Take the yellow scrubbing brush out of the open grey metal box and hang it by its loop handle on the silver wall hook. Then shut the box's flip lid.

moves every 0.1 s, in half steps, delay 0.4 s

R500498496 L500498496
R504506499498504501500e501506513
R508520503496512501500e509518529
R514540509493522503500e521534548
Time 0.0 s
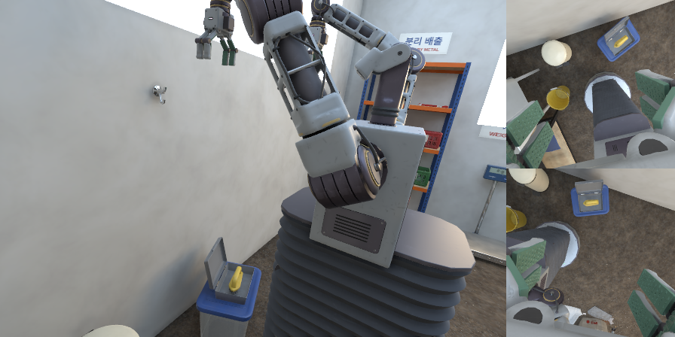C515 R554463541499600499552501585112e638454518 L464475479501600500553500585112e503456394

R518556512488530503500e530546555 L504498499
R520564514486534503500e535544544
R518568514486536503500
R518568512486536501500
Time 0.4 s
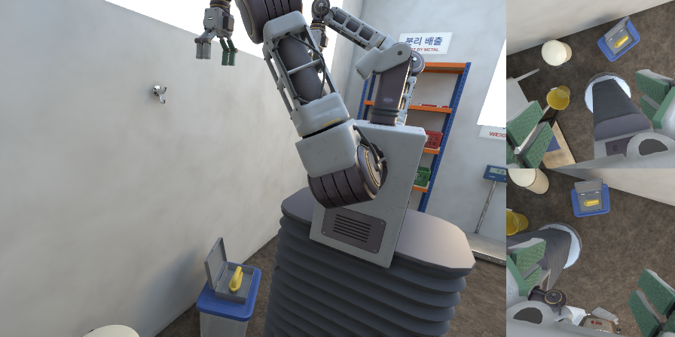C515 R554466542499600498557503582112e640456520 L464475479501600500553500585112e503456394

R518568512486536501500e533528508
R516566513486536501500e533526502
R515566511486534501500e532530509
R513568512485534500500
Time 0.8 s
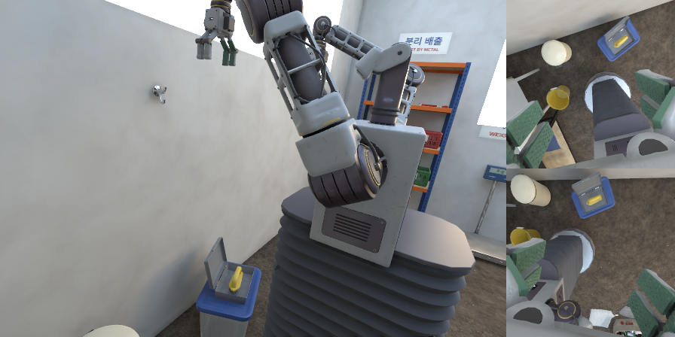C515 R558480546495599488576512564112e648465529 L464475479501600500553500585112e503456394

R514568514485536500500
R511568513485536500500 L500498496
R511566511485534500500e524530506
R510568509484534498500
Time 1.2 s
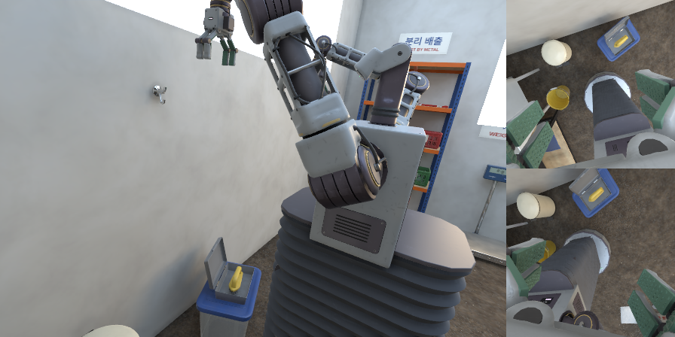C515 R561495549490597479589518541112e656472531 L464475479501600500553500585112e503456394

R510568509484534498500
R508568510486534497500e517532511
R506568510484534498500 L501498497
R506568509483534496500
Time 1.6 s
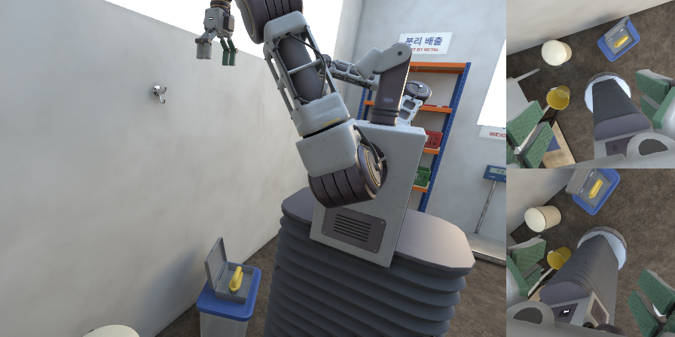C515 R563509552485595472596521517112e663480534 L464475479501600500553500585112e503456394

R506568509483534496500
R503568507483534496500
R501566508485534495500e502496495
R501568508485534495500e499494496
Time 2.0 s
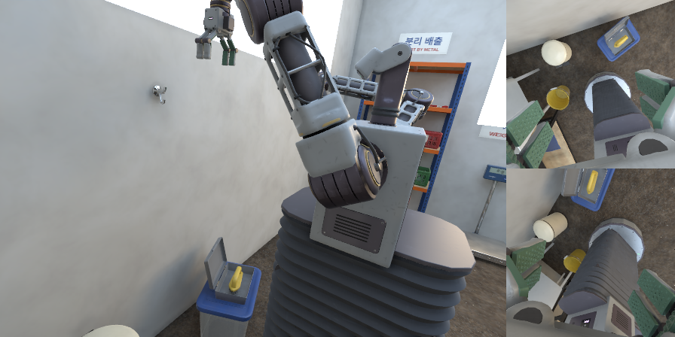C515 R564525555478591464597519487112e668487534 L464475479501600500553500585112e503456394

R500568506483534496500e498496501
R498568507483534496500
R498568507485534495500
R496568506484534493500
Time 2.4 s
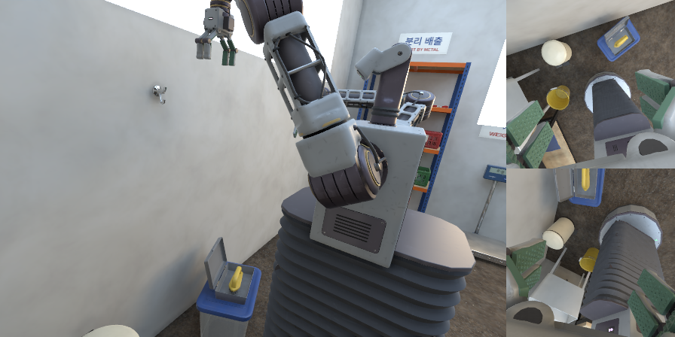C515 R564541558471587459591512461112e670488533 L464475479501600500553500585112e503456394

R495566504483534494500
R493568505483534494500
R493568505484534493500
R491568504484534493500
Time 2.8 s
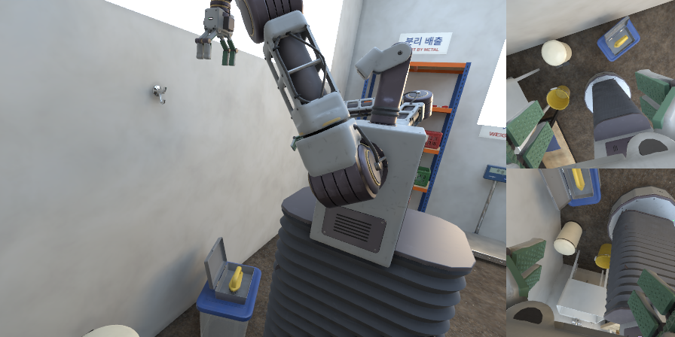C515 R563556560464582456579503439112e670487533 L464475479501600500553500585112e503456394

R491566504484534493500e481510523
R488568503484534493500
R488568503484532493500
R488568503486532492500
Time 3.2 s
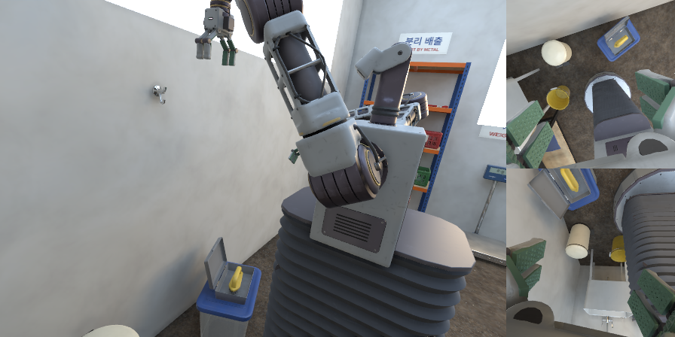C515 R562571561457578456561489422112e668489536 L464475479501600500553500585112e503456394

R486568503486534491500
R484566502486534491500
R484568502484534493500
R483568500486534492500
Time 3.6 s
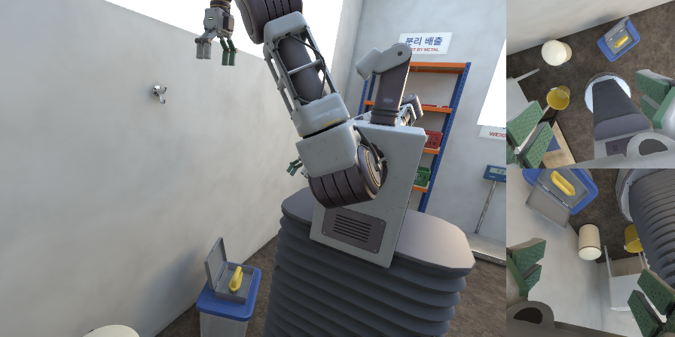C515 R559586562450575457540476412112e664492541 L464475479501600500553500585112e503456394

R483568500486534491500
R480566499486534491500
R478568500486534491500
R478568498487534490500
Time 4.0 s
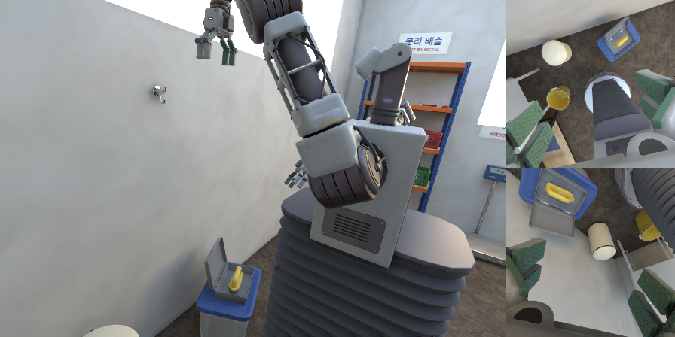C515 R555601564445574461515463408112e661499547 L464475479501600500553500585112e503456394

R476566499487534490500
R476566499487534490500
R476566499487534490500
R475564497490532491500
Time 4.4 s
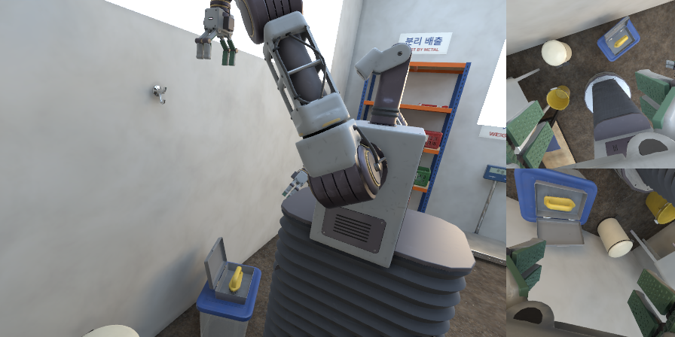C515 R550617564441574466490452413112e657508553 L464475479501600500553500585112e503456394

R477558496490530491500
R480554497491530493500
R478552498491528493500
R477552496492528490500e503586490
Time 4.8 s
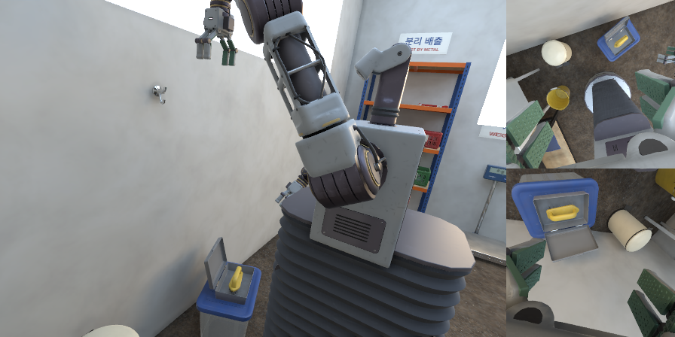C515 R545631564440575473466445424112e654520558 L464475479501600500553500585112e503456394

R474554495492530490500e492584490
R470562495489534489500
R467568493489534489500
R468566495491534488500
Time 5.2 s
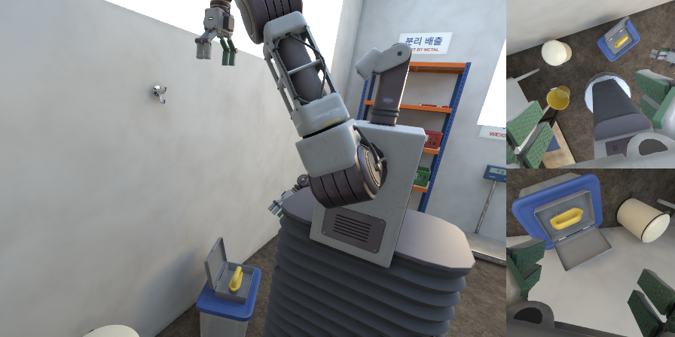C515 R540644564439577479448442437112e654537557 L464475479501600500553500585112e503456394

R467566493491536488500
R467566493491536488500
R465564492493534488500
R463562493494534490500
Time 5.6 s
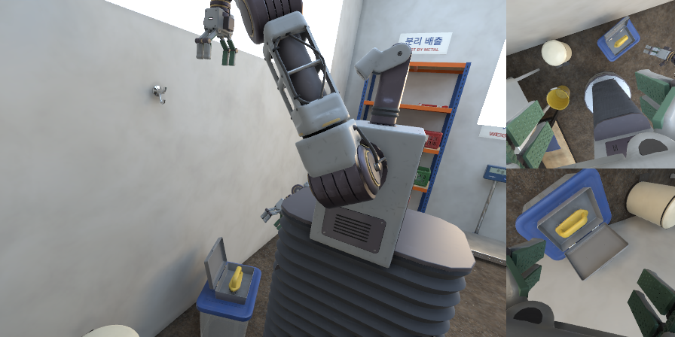C515 R534656564441580486433443453112e652555555 L464475479501600500553500585112e503456394

R465562492494534490500
R465564492494536490500
R463562493496534489500
R463562493496534489500e436558469
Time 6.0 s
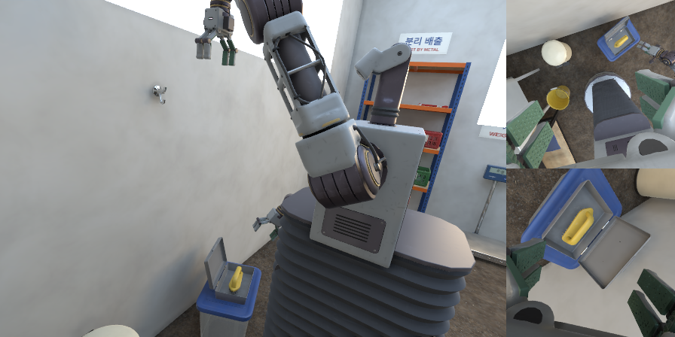C515 R526672563447585495418447479112e645572551 L464475479501600500553500585112e503456394

R468548495496528491500e441540476
R479534495497520493500e455530479
R490516495500512496500e475518486
R497504497
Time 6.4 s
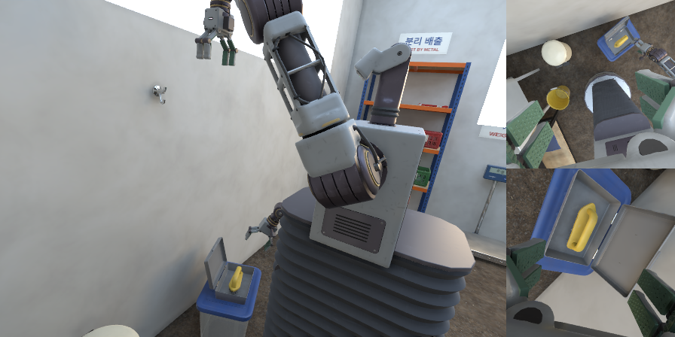C515 R518686562453588503412453503112e634587543 L464475479501600500553500585112e503456394

hold
hold
hold
hold
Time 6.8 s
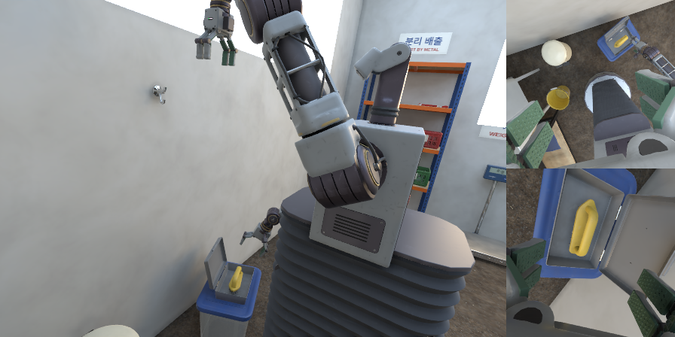C515 R513693561458591507411458515112e626594539 L464475479501600500553500585112e503456394

hold
R501494497
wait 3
R501502497 L500502496
R501514497e496520500 L500516496e498522505
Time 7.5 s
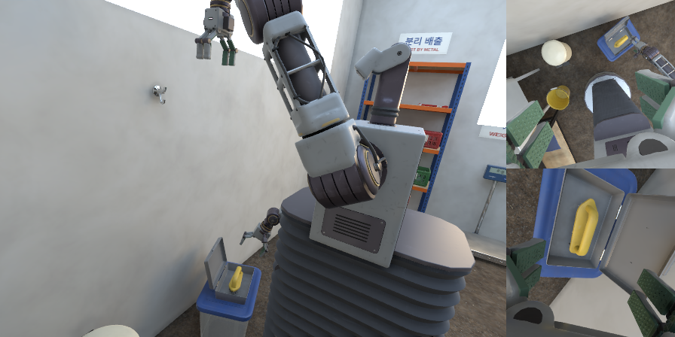C515 R513693561458591507411458515112e626594539 L464475479501600500553500585112e503456394

R501532497e496538500 L502534495e498540505
R501546497e495550498 L500548496e496550506
R500546500e492548497 L501548497e495548504
R500542500e493546498 L500544496e495546504
R499532498e498542501 L502534495e499546509
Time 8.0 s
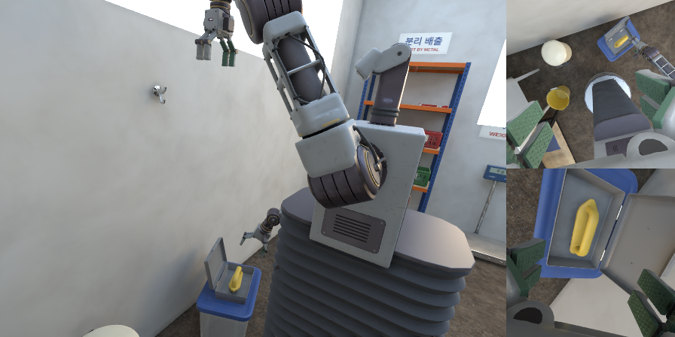C515 R514694561458591507411458515112e626595539 L464476479501600500553500585112e503457394

R499518498e501532504 L502518495e501540514
hold
hold
hold
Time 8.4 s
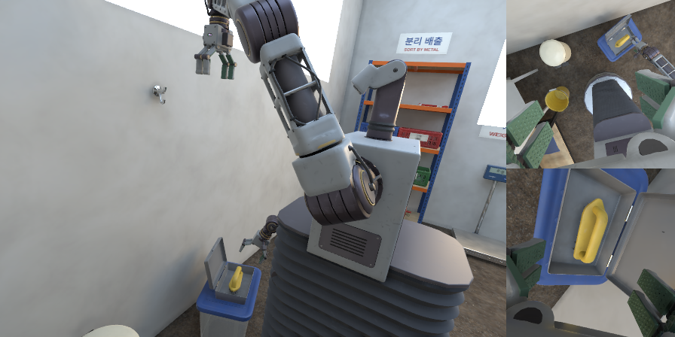C515 R514705561458591507411458515112e625605538 L464487479501600500553500585112e502466393

R501498497
hold
R495504498500500500460
R485518500500500500460
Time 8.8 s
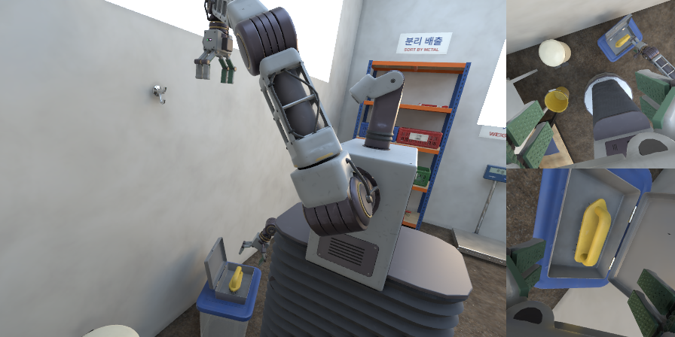C515 R513708561458591507411458515112e626609539 L464489479501600500552500585112e503471394

R471536498500502500460
R459552499500502500462
R454560499
R460556501
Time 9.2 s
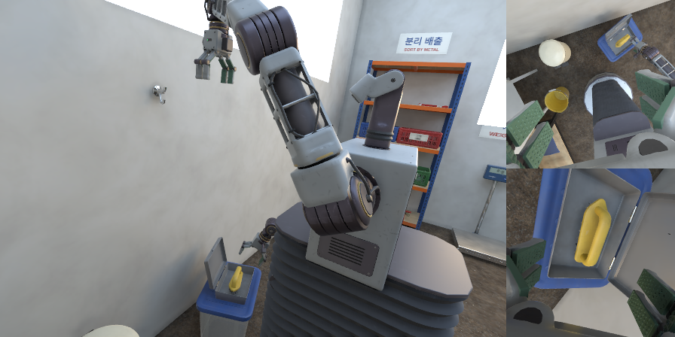C515 R513708561458591507411458515112e625609539 L464490479501600500553500585112e503471394

R470550501
R476546505
R483536505
R488522503
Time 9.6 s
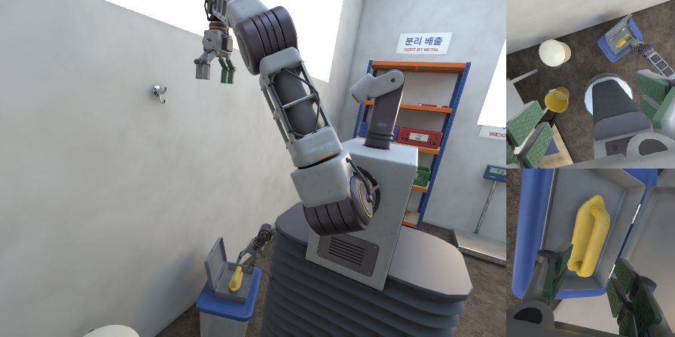C515 R505719561458591507411458516058e613614534 L464490479501600500553500585112e503471394

R494510500
hold
hold
hold
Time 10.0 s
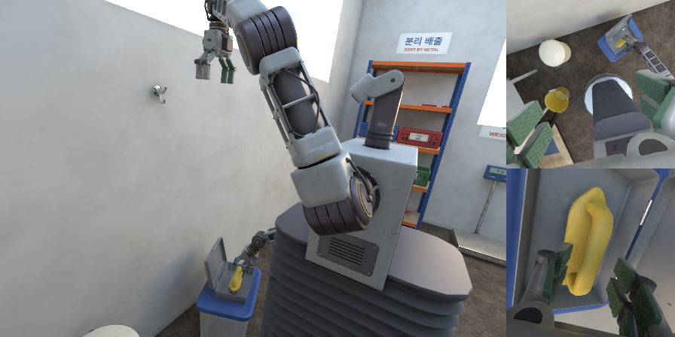C515 R500730562458591507411458516058e600617528 L464490479501600500553500585112e503471394

hold
R501496497502500499460
R501496497502500499460
R501496497500500500460
